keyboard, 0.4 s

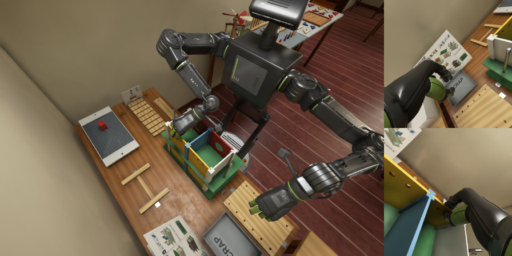R -42 679 428, -35 93 7, -77 -25 -58, 1, tips 15 38 124, 24 53 125, 6 55 125, -10 43 56, -22 42 51. L 253 631 123, -1 100 1, 90 1 43, 21, tips 15 -29 124, 24 -64 126, 7 -65 125, -10 -41 66, -22 -39 60. Base. Camera 939, 3 82 57, 100 -4 0

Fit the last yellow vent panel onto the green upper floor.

R> r20 w1 z15 thumb 0 -11 0 index 0 10 0 middle 0 11 0 ring 0 -1 4 little 0 -2 3
